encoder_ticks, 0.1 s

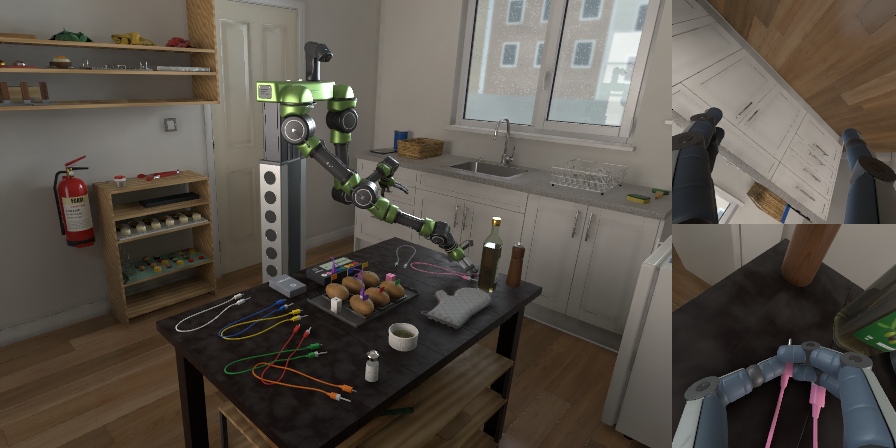R joints -13 42 30 37 -41 47, 816 -45 767, 74 -11 -66, 17 -92 35, 0, tips 0 -7 127, 12 3 128, -12 13 130. L joints 62 -1 117 -30 -104 -46, 251 656 871, 29 58 -76, -89 -12 -44, 126, tips 0 75 145, 12 -74 147, -12 -74 147. Torso joints 588. Base. Camera 954 -1832 1549, -38 87 -32, 91 40 2
1899,2529,2393,2464,1584,2587,0,0,-7,127,12,3,128,-12,13,130,2752,2035,3384,1712,869,1525,126,0,75,145,12,-74,147,-12,-74,147,588,0,0,2048

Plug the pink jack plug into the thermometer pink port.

1900,2527,2396,2465,1582,2587,0,0,9,114,12,-7,121,-12,-7,119,2752,2035,3384,1712,868,1525,126,0,75,145,12,-74,147,-12,-74,147,588,0,0,2048
